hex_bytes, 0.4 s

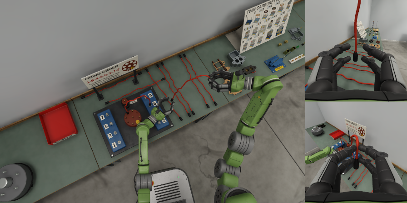R 318 831 399, -87 41 27, 30 0 95, 3, tips 18 -5 147, 18 13 148, -18 12 147, -18 -12 147. L 143 1138 388, 68 2 73, 73 2 -68, 29, tips 18 23 146, 18 -22 146, -18 -22 146, -18 22 146. Base. Camera 1354, 3 95 32, 100 -3 0

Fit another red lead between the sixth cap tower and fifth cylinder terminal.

800800800800800800FFF80080080080080080080080080080080080081280383B80D80D801BFC800800800800800800800800800800800800800800800
